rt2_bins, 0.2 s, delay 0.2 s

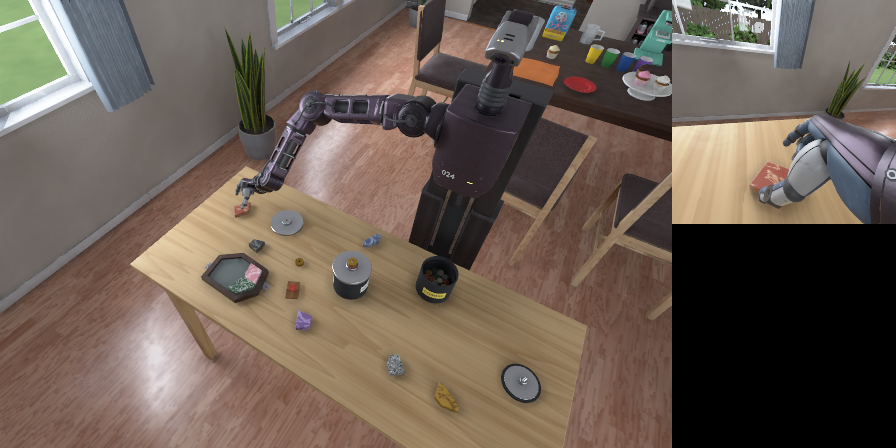R 299 -670 65, 43 -29 -85, -56 -83 0, 40, tips 12 3 105, 13 75 106, 5 36 62, -8 34 55, -18 33 50. Base. Camera 937 104 1049, -56 -33 -76, -53 85 2

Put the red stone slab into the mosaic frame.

0 128 128 115 128 128 128 128 128 128 128 128 128 128 128 128 128 128 128 128 128 128 128 128 128 128
